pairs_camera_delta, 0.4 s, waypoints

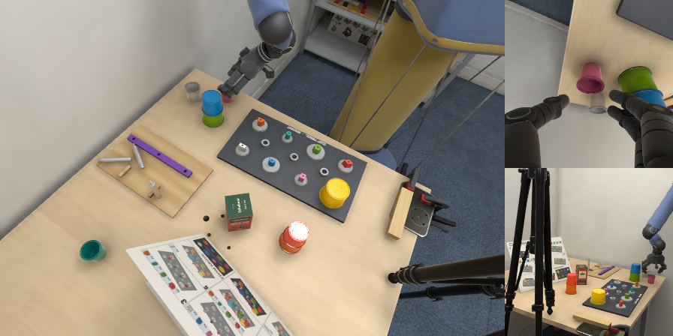R -85 -314 965, -66 23 72, -24 84 -48, 68, tips 0 -46 177, 15 44 178, -15 45 178. Base. Camera 783, 7 -49 -87

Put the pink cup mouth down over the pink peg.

position x=-2 y=+12 z=+19 rotation rx=+0.0 ry=+0.0 rz=+0.1 grip=+1 thumb thumb_x=+0 thumb_y=+1 thumb_z=+0 index index_x=+0 index_y=+0 index_z=+0 middle middle_x=+0 middle_y=+0 middle_z=+0 | base forward=+0 left=+0 turn_left=+0.0
